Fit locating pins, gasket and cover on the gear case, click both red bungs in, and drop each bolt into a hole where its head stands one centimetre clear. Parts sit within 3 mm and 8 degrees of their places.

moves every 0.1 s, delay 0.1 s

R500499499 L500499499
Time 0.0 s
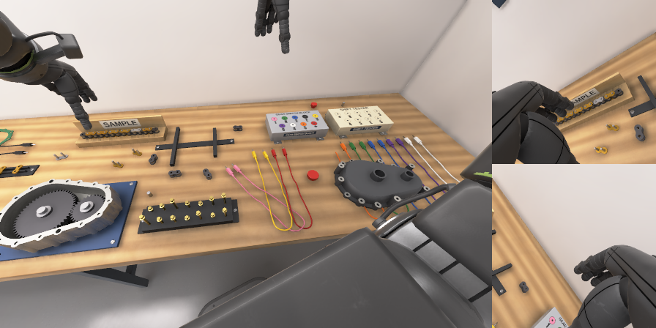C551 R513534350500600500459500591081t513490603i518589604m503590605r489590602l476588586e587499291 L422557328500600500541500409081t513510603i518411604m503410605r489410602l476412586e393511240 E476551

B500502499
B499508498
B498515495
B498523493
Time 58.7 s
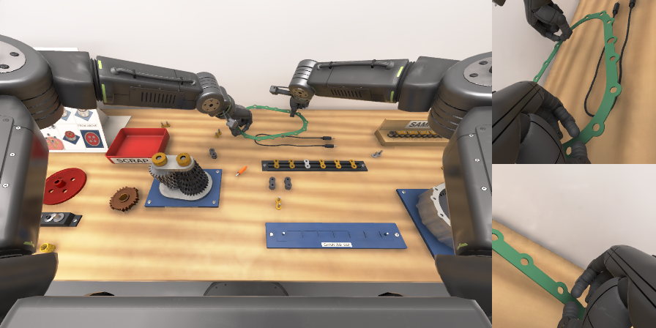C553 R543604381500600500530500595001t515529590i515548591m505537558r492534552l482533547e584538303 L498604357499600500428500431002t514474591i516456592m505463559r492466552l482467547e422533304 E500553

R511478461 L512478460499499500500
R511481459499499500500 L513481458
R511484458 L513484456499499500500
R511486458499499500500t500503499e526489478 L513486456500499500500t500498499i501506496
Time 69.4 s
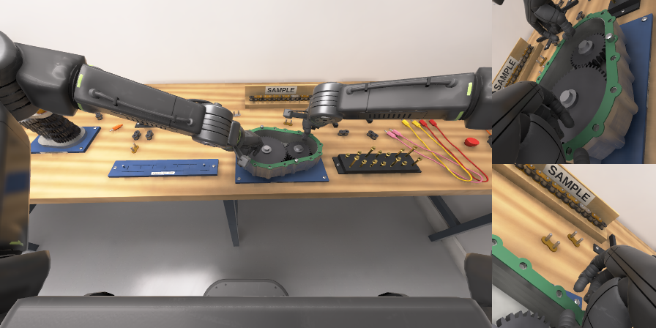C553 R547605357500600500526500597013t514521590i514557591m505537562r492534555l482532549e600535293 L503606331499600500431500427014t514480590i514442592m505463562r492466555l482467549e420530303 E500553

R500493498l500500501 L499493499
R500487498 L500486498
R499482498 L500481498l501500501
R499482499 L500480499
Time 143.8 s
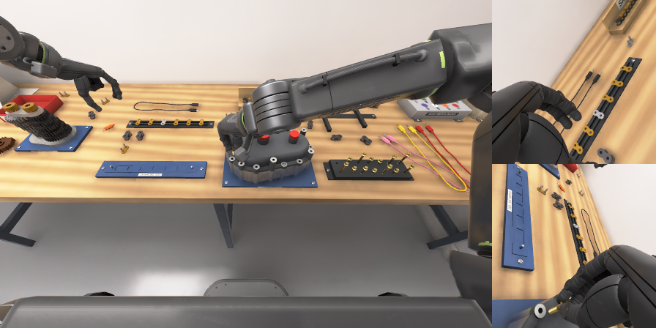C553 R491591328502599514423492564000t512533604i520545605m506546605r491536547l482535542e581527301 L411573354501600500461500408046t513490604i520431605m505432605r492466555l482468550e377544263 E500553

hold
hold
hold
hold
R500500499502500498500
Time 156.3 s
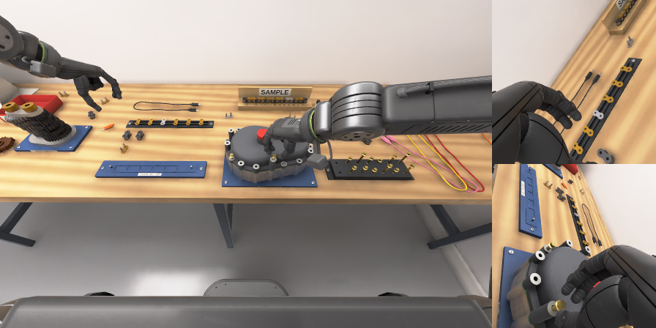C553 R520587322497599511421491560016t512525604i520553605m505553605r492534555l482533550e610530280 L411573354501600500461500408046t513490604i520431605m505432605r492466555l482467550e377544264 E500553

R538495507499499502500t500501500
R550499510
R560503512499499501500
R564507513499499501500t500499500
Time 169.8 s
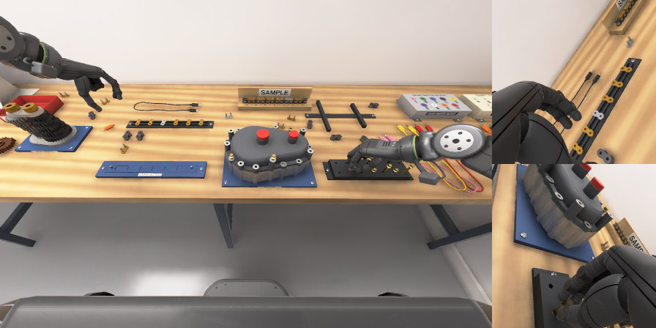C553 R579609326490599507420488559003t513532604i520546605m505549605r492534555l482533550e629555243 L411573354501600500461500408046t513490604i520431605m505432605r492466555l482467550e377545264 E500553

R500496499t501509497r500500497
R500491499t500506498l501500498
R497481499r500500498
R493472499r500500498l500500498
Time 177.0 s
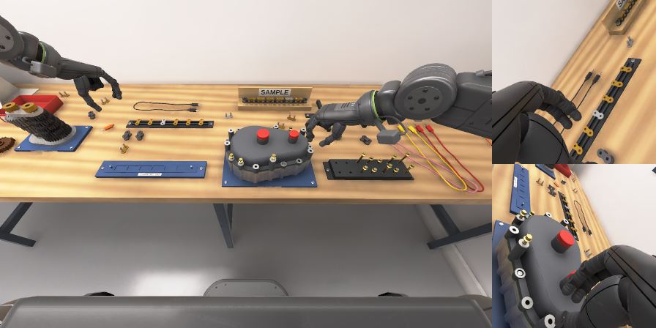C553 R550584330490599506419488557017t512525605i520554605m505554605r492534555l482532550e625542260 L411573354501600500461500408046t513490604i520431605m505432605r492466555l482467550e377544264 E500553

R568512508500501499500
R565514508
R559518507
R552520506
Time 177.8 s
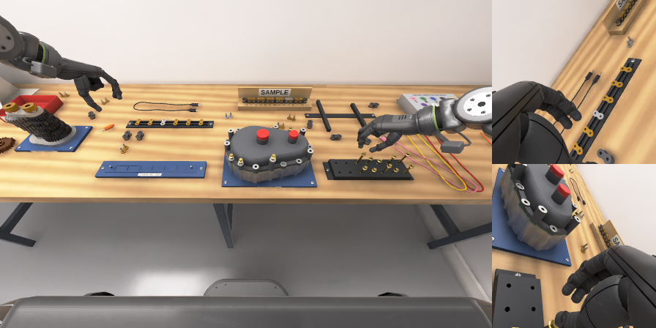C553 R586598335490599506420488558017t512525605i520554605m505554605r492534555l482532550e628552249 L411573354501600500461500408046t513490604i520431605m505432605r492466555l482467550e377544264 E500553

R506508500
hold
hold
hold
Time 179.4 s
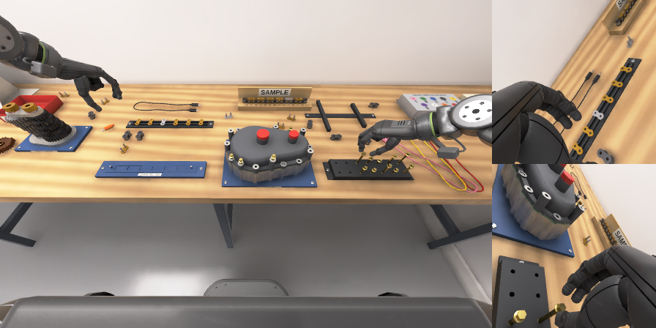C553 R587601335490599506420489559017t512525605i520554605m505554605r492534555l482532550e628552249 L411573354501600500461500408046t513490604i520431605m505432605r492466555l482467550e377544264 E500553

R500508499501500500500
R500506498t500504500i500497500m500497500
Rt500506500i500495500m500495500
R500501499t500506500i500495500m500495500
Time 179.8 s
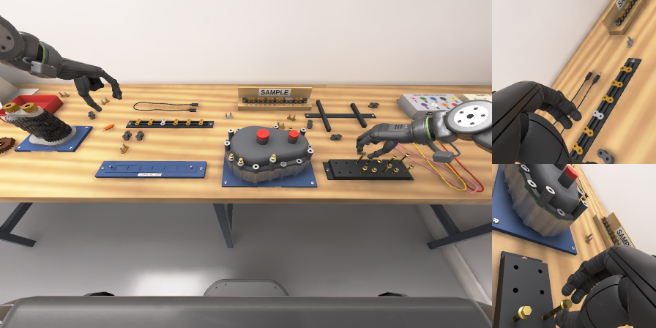C553 R587604335490599507420488559011t512528605i520551605m505552605r492534555l482532550e628553249 L411573354501600500461500408046t513490604i520431605m505432605r492466555l482467550e377544264 E500553

Rt500506500i500495500m500495500
Rt500506500i500495500m500495500
Rt500501500m500499500
Rt501506498i500498499m500498499
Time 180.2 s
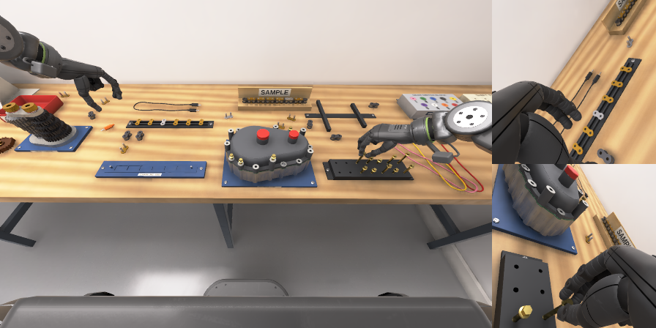C553 R587603335490599507420488559004t512531606i520547606m505548606r492534555l482532550e629553249 L411573354501600500461500408046t513490604i520431605m505432605r492466555l482467550e377544264 E500553

Rt501511495i499497498m500496497r499500498l500501498
Rt502514494i499496497m500494496l501500498
R500496499t501510496i499496498m500494497r500500497l501500498
R499491499t500505498i499498499m500497499l501500498
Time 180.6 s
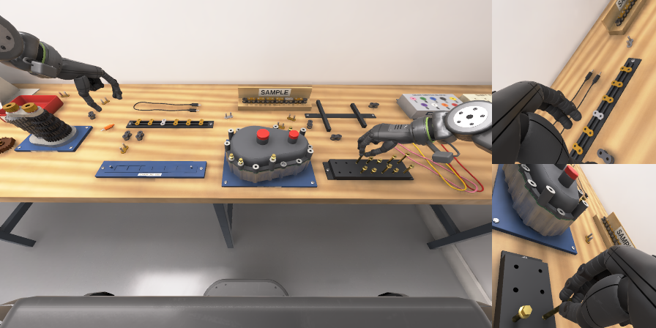C553 R587603335491599507420488559000t513535603i520546604m505549605r492534553l482533548e628552249 L411573354501600500461500408046t513490604i520431605m505432605r492466555l482467550e377544264 E500553

R497480500t500506498i499498499m500496498r500500498l500500498
R494471501t500507498i499497499m500495498r500500498l500500498
R485464504t500508497i499496499r500500498
R474462507t501510496m500494497r500500498l500501498e495483515
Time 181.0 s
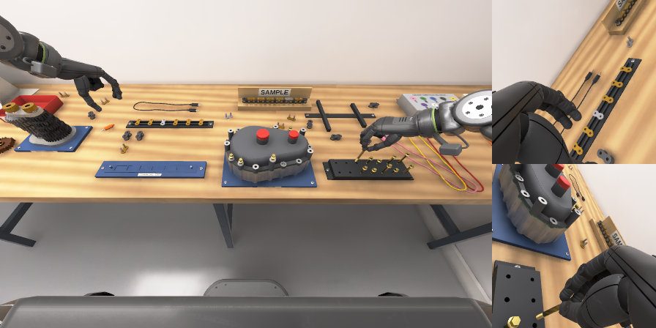C553 R585595336491599507420488559000t513535604i520546604m505549605r492534550l482533546e628551250 L411573354501600500461500408046t513490604i520431605m505432605r492466555l482467550e377545264 E500553

R461463512e493478523
R450466516
R442472519t500509497r500501498l500501499
R438477521t499505498i500498499m499495498
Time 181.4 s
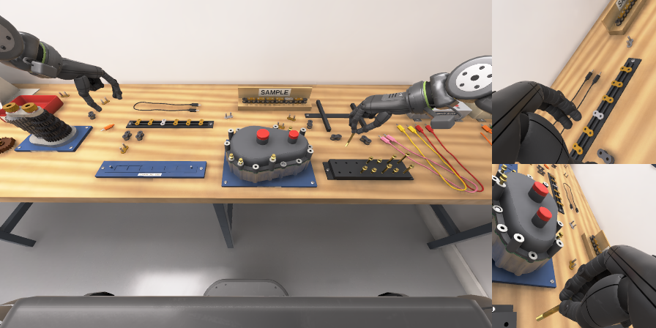C553 R569583341491599507420489559000t514536603i520546605m506549605r492534549l482534544e625543260 L411573354500600500461500408046t513490604i520431605m505432605r492466555l482467550e377544264 E500553

R438482520500500501500t499506498l500501499
R442486519t500508497i499497499m500494497r499501499e474476540
R453491515t500509497m500493497e476479532
R466494510r500501499
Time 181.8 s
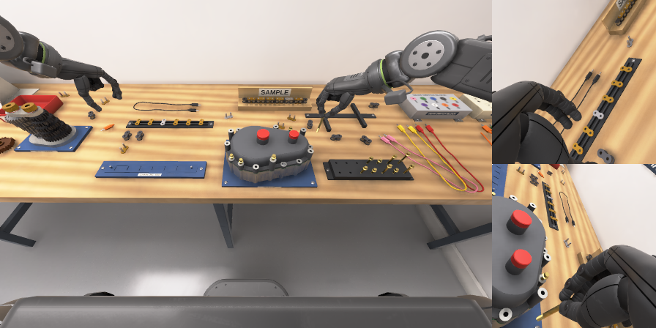C553 R549577348491599506420489559000t514536604i520545605m505549605r491535547l482535543e617534273 L411573354501600500461500408046t513490604i520431605m505432605r492466555l482467550e377544264 E500553

R481497505
Ri499496499r500501500
hold
hold
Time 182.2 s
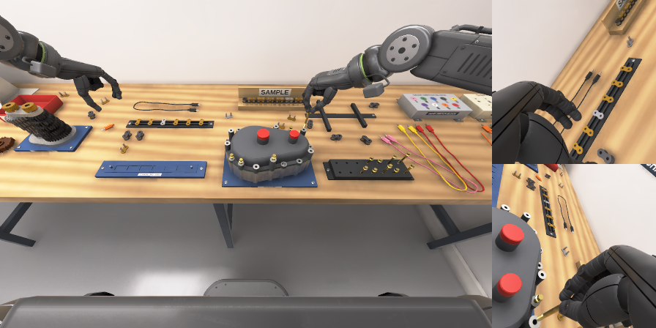C553 R544577350490599507420488559000t514536604i519545605m505549605r492536547l482535543e614532277 L411573354501600500461500408046t513490604i520431605m505432605r492466555l482467550e377544264 E500553

hold
hold
hold
R501500499
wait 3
R501500498501500500500t499509496m500492497
R500502496503500499500
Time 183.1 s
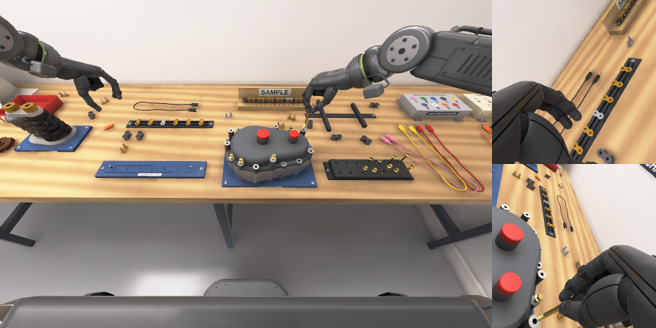C553 R544577350490599507420488559000t514536604i519545605m505549605r492536547l482535543e614533276 L411573354501600500461500408046t513490604i520431605m505432605r492466555l482467550e377544264 E500553

R500503495
R500505496502500499500
R500506498
R500507499
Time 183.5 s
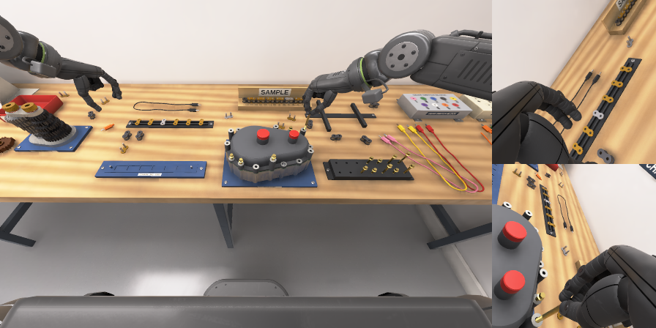C553 R544578349491599510420487558000t513536604i519545605m505549606r492536547l482535543e615533276 L411573354501600500461500408046t513490604i520431605m505432605r492466555l482467550e377544264 E500553

R501506499
R501499499
Rt501510496i499496498m500493497
hold
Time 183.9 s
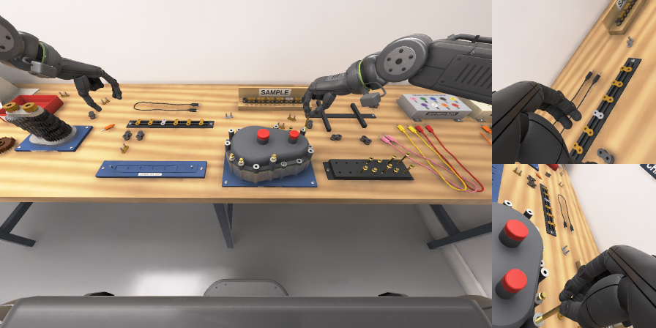C553 R544579350491599510420487558000t513536603i519545605m505549606r492536547l482535543e615533276 L411573354501600500461500408046t513490604i520431605m505432605r492466555l482467550e377545264 E500553

hold
hold
hold
R501498499
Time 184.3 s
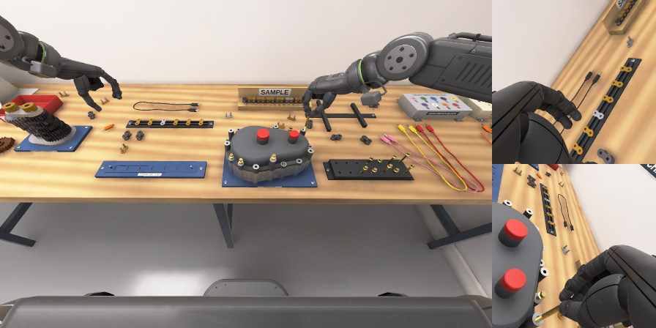C553 R544579349491599510420487558000t514536603i520545605m505549606r492536547l482535543e615533276 L411573354501600500461500408046t513490604i520431605m505432605r492466555l482467550e377544264 E500553

R501497499
R500495499
R500495498
R500496498
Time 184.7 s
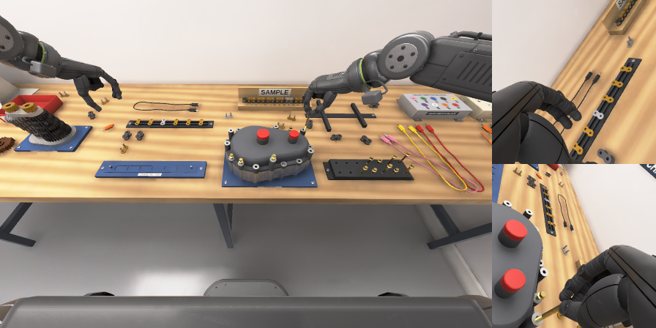C553 R544578349491599510420487558000t514536603i520545605m505549606r492536547l482535543e615533276 L411573354501600500461500408046t513490604i520431605m505432605r492466555l482467550e377544264 E500553

hold
hold
hold
R500500499502500500500t500509497
R500501499504500501500
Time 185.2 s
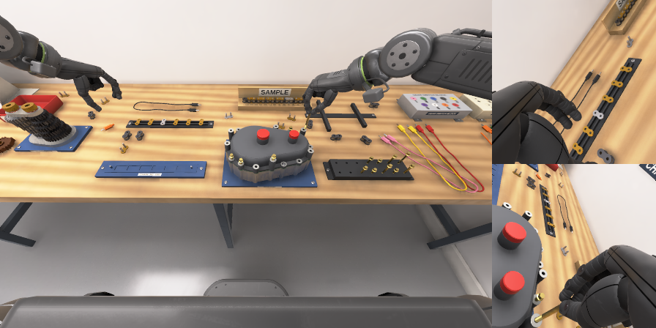C553 R544577349491599510420487558000t514536603i520545605m505549606r492536547l482535543e615533275 L411573354501600500461500408046t513490604i520431605m505432605r492466555l482467550e377544264 E500553

R500502499505500501500
R501504499
R500506499
R500507499
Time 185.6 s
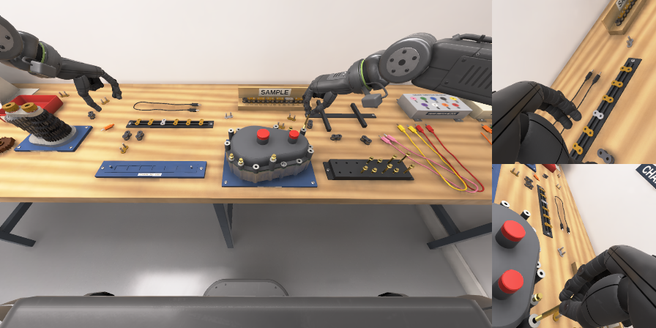C553 R544578350491599514420484558000t514536604i520545605m505549606r492536547l482535543e616534275 L411573354501600500461500408046t513490604i520431605m505432605r492466555l482467550e377544264 E500553

R500507499
R500506499
R501506499
R501506499
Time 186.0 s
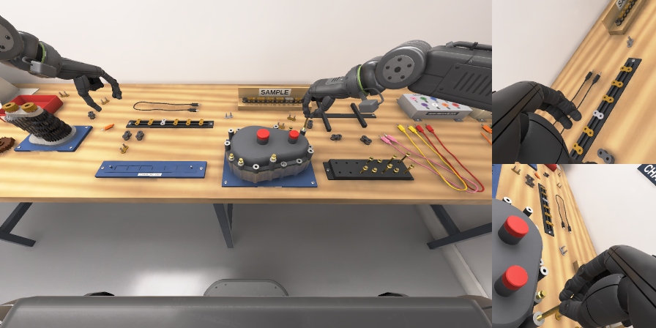C553 R544581350491599514420484558000t514536604i520545605m505549606r492536547l482535543e616535275 L411573354501600500461500408046t513490604i520431605m505432605r492466555l482467550e377544264 E500553

R500506498
R500506498
R500507499
R500507499
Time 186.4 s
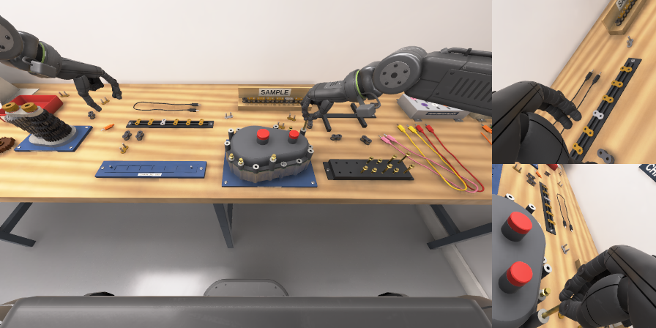C553 R544583349491599514420484558000t514536604i520545605m505549606r492536547l482535543e616536275 L411573354501600500461500408046t513490604i520431605m505432605r492466555l482467550e377544264 E500553

R500507499
R500506499
R501506499
R501506499
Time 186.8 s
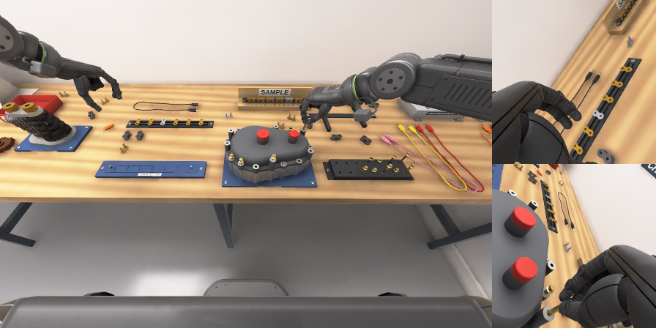C553 R544586350491599514420484558000t514536604i520545605m505549606r492536547l482535543e616537276 L411573354501600500461500408046t513490604i520431605m505432605r492466555l482467550e377544264 E500553

R501507499t499510496i499497499
R500505499
R500503499
hold
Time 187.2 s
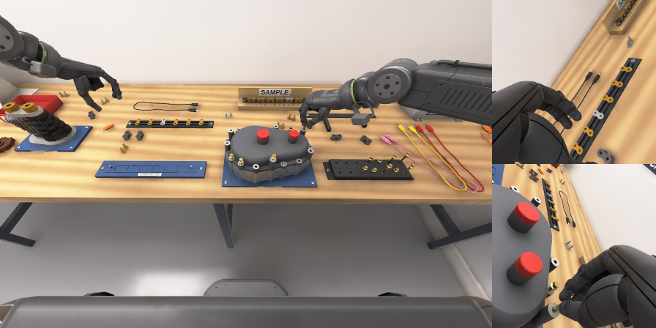C553 R544588350491599514420484558000t513536604i520545605m505549606r492536547l482535543e616537276 L411573354501600500461500408046t513490604i520431605m505432605r492466555l482467550e377544264 E500553

hold
hold
R500499499500502500500t500505498i500498499m500496498e498495501
R500499499500503500500t501500500i500499500m500499500
Rt500499500i500501500m500501500
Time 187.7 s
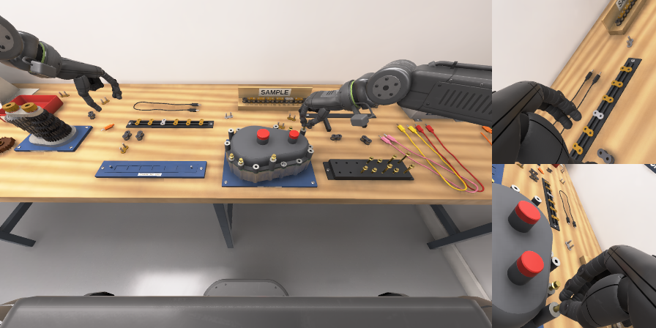C553 R544588350491599514421484559000t514536604i520545605m505549606r492536547l482535543e616536276 L411573354501600500461500408046t513490604i520431605m505432605r492466555l482467550e377544264 E500553

Rt500498500i500502500m500502500
Rt499498500i500503500m500502500
R501499499t500497500i500504500m500503500
R502497498t499494500i500506500m500504499r500498502l500499502
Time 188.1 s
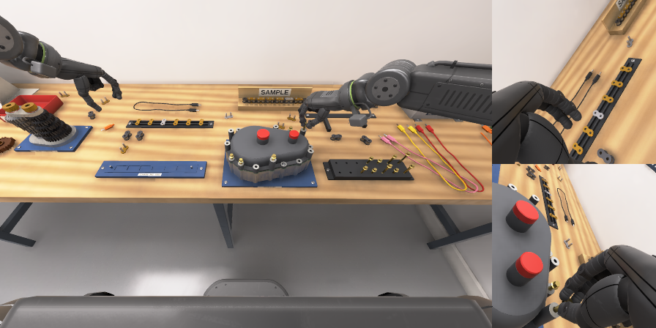C553 R544588350491599514421484560004t514533604i520548605m505552606r492536547l482535543e616536276 L411573354501600500461500408046t513490604i520431605m505432605r492466555l482467550e377544264 E500553

R504494497t499496500i500503500m500501499r500498503l501498502
R511492493499500500500t499494500i500504500m500501499r500499505l501498503
R520493488t500497501i500501501m500499500r500500504l500499504
R533497481498499500500r500499503l500500504
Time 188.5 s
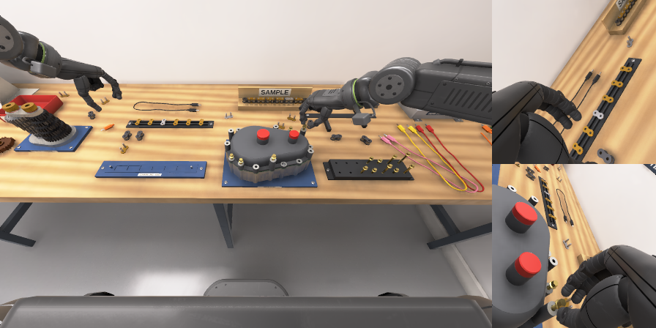C553 R546586348491599514421484560014t513527604i520553605m505554605r492534551l482533546e618537272 L411573354501600500461500408046t513490604i520431605m505432605r492466555l482467550e377544264 E500553

R544502476498499500500t500499500r500499503l500500503
R552507472498499500500r500500502
R555511470498499500500t500499500i500501500m501501500
R554515469497499500500r500500501
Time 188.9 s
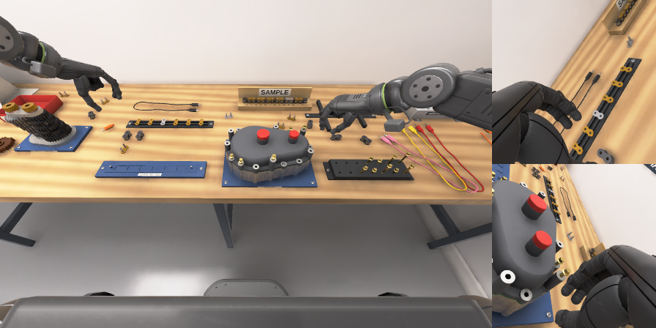C553 R561587340491599512421485559015t513526604i520553606m505553605r492534554l482533549e626545258 L411573354501600500461500408046t513490604i520431605m505432605r492466555l482467550e377544264 E500553

R552518470t500499500r500500501
R547522473498499500500
R541526477498499500500
R532528482
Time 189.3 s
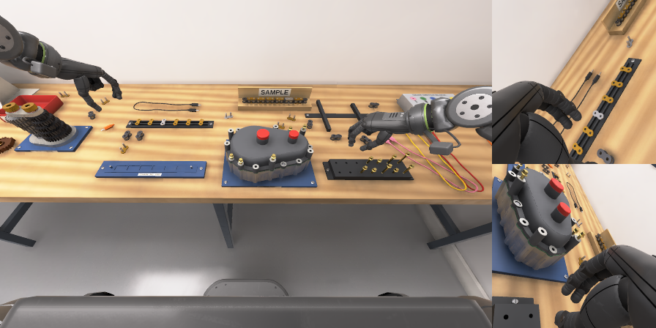C553 R579594330490599510420486559017t513525604i520554606m506554605r492534555l482533550e629553244 L411573354501600500461500408046t513490604i520431605m505432605r492466555l482467550e377544264 E500553

R523528487498500499500
R514523492498500499500
R507516495
R503508498
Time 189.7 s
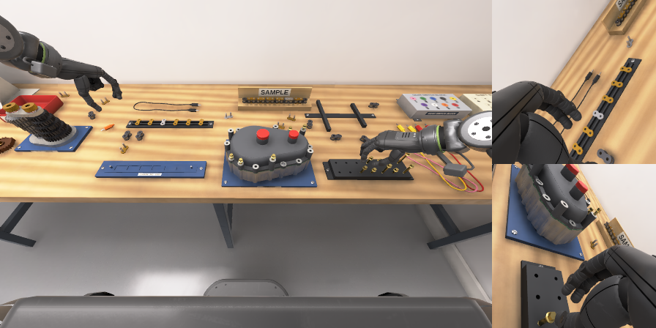C553 R587604326490599508420488559017t513525604i520554606m506554605r492534555l482533550e630556240 L411573354501600500461500408046t513490604i520431605m505432605r492466555l482467550e377544264 E500553

hold
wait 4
R499499499
hold
R499499499
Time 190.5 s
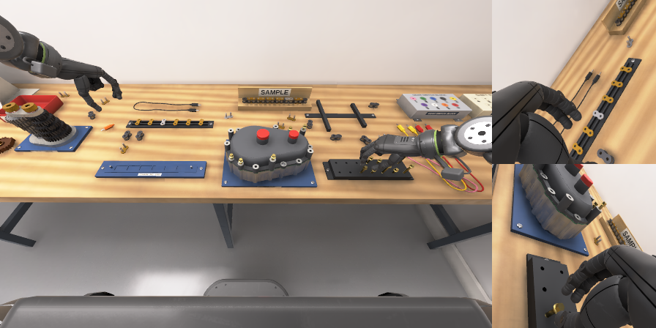C553 R587605326491599507420488559017t513525604i520554606m506554605r492534555l482533550e630556240 L411573354501600500461500408046t513490604i520431605m505432605r492466555l482467550e377544264 E500553

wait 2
R500501499
R500504499
R500507499
R500509499
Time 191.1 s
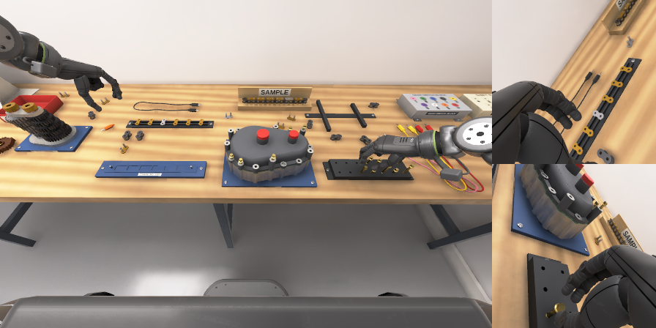C553 R587606326491599507420488559017t513525604i520554606m506554605r492534555l482533550e630556240 L411573354501600500461500408046t513490604i520431605m505432605r492466555l482467550e377544264 E500553

R500508499
R500505499t500503500i500495500m500497500
R499502499t500505500i500493500m500494500
Ri500493499
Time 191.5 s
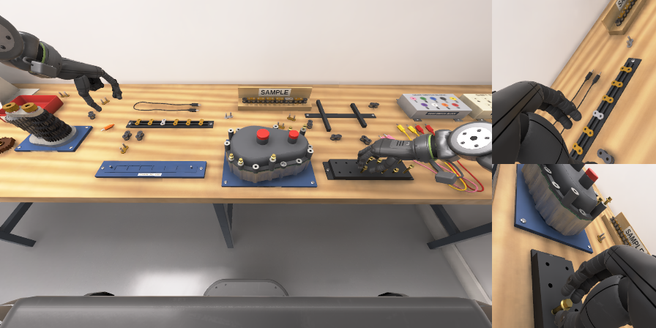C553 R587609326491599507420488559011t513527604i520550606m506551606r492534555l482533550e630556240 L411573354501600500461500408046t513490604i520431605m505432605r492466555l482467550e377544264 E500553

Rt500504500i500493499m500494500
R500500499t500504500i500494500m500494500
Rt500502499i500499499m500499499
Rt501506498i499499499m499498498r500500499
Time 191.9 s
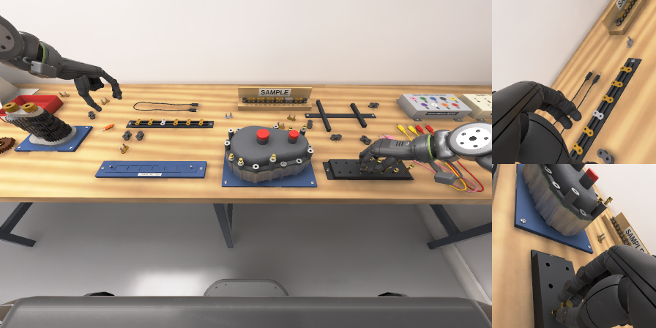C553 R587608326491599508420488559004t513529605i520544606m506547606r492534555l482533550e630556241 L411573354501600500461500408046t513490604i520431605m505432605r492466555l482467550e377544264 E500553

Rt501508497i499499498m499498498r500500498l500500498
R500499499t501508498i499497499m499496499r500500497
R500496499m500496498
R500491499t500505498m500495498r500500498l501501498
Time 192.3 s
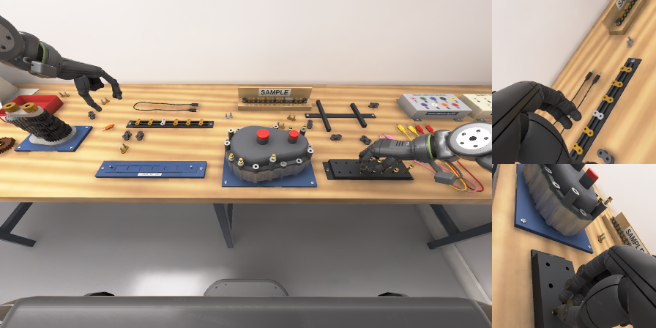C553 R587608326491599507420488559000t514533604i520544605m505547605r492534553l482533548e630556240 L411573354501600500461500408046t513490604i520431605m505432605r492466555l482467550e377544264 E500553

R498481499t499504499i499497499m500495498r500501498
R494472498t499506498l500501498
R485465498t499508497m500494497r500500498
R476462497
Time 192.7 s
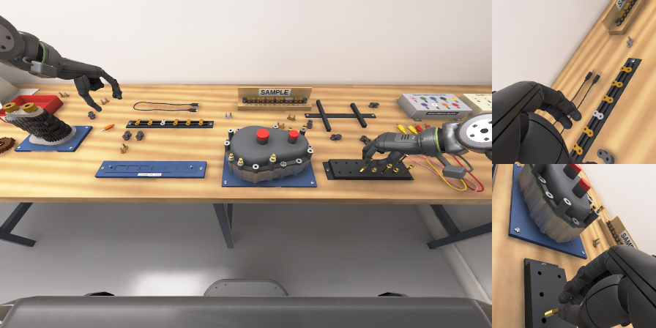C553 R585600326491599508420488559000t513533604i519543605m505546605r492534551l482534546e630555240 L411573354501600500461500408046t513490604i520431605m505432605r492466555l482467550e377544264 E500553

R465462497t499509497i500497499m500493497r500500498l500501498
R456463496t499507498i500498499m499494497r500501498
R447466495t499508497m499493497
R440468494t499509497i499498499r500501499l500500499e494479528
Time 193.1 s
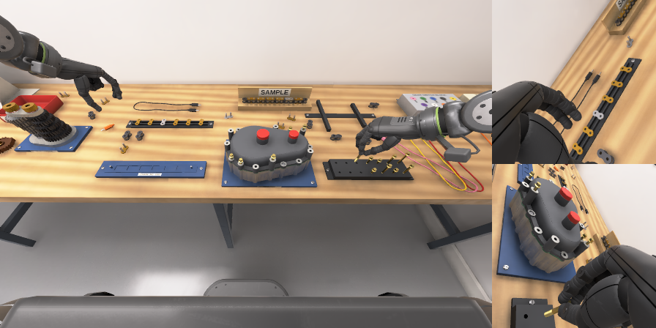C553 R570587325491599507420489559000t513533604i520542604m505546605r492535548l482535544e629552245 L411573354501600500461500408046t513490604i520431605m505432605r492466555l482467550e377544264 E500553

R435472494500499501500i499497499r500501499e492472533
R432477493
R430482493
R429486493
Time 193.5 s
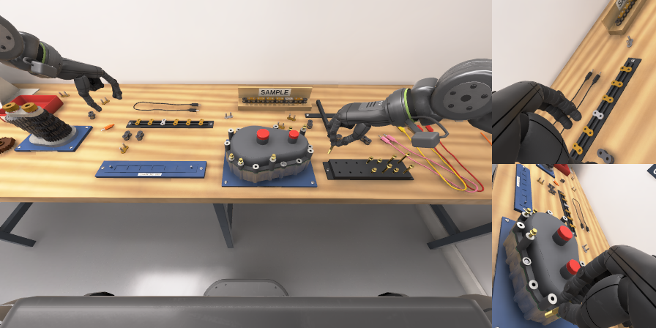C553 R547578323491599507420489559000t513533604i519542604m505546606r492536547l482535543e625541258 L411573354501600500461500408046t513490604i520431605m505432605r492466555l482467550e377544264 E500553

R430491494500500501500
R432497494e465465548
R437505494e461469546
R443511494t498508497i499497499m500492496
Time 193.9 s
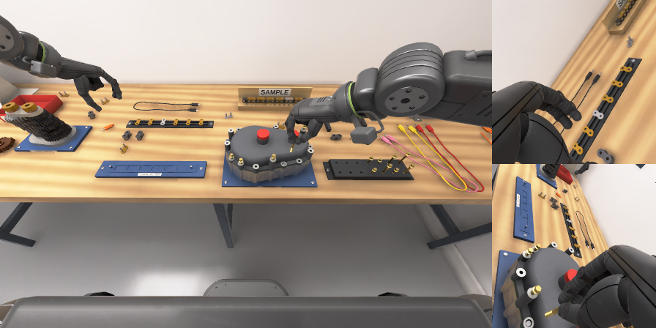C553 R523576321491599507420489559000t513533604i519542604m505546606r492536547l481535543e614529275 L411573354501600500461500408046t513490604i520431605m505432605r492466555l482467550e377544264 E500553

R455519495
R466523496
R479523497
R488519498
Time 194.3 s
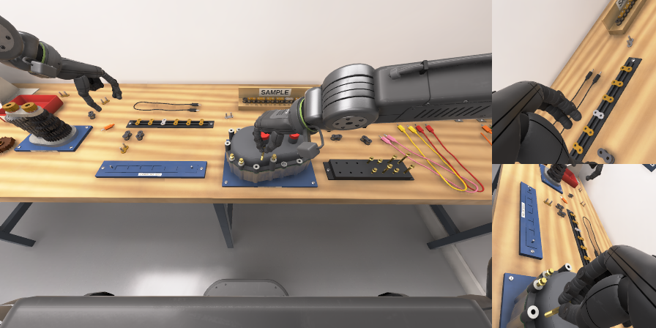C553 R509584320491599507420489559000t513533604i519541604m505546606r492536547l481535543e604527286 L411573354501600500461500408046t513490604i520431605m505432605r492466555l482467550e377544264 E500553

hold
R499505498
hold
hold
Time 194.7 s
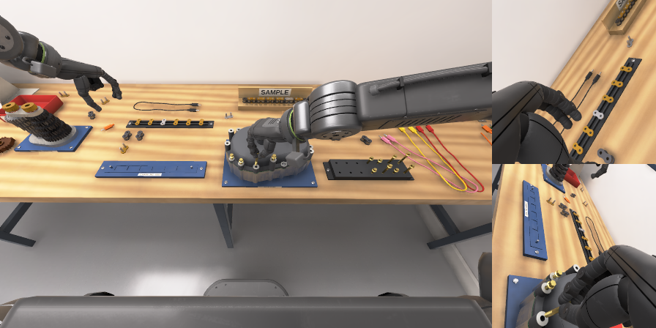C553 R507587320490599507420488559000t513533604i519541604m505546606r492536547l482535543e602528288 L411573354501600500461500408046t513490604i520431605m505432605r492466555l482467550e377544264 E500553

hold
hold
hold
R502500500
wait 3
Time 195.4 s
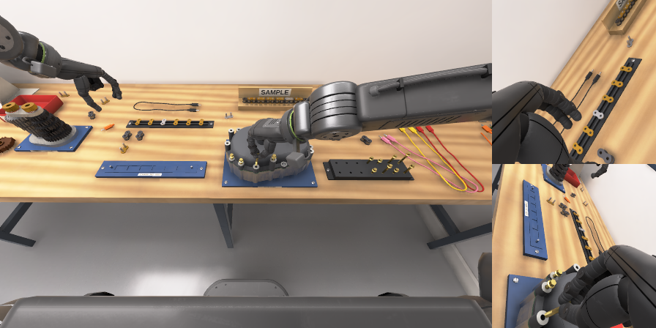C553 R508587320490599507420488559000t513533604i519541604m505546606r492536547l482535543e603528288 L411573354501600500461500408046t513490604i520431605m505432605r492466555l482467550e377544264 E500553

hold
R500500498502500499500t497508497i499497499m500493496
R500502497503500498500
R500504497503500498500
R500506497
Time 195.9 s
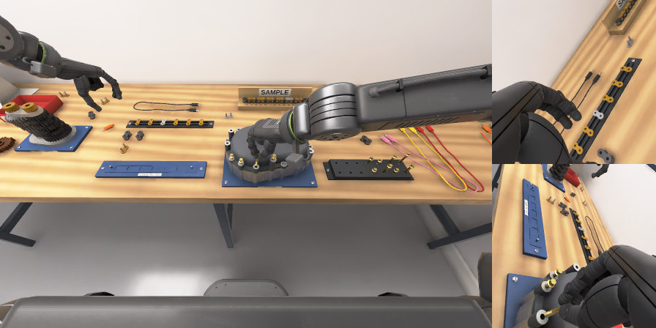C553 R508587320492599509420488558000t512532604i519541604m506547605r492536547l481535543e602528288 L411573354501600500461500408046t513490604i520431605m505432605r492466555l482467550e377544264 E500553

R500506498
R501507499
R501507499
R501507499t500509497i500498499
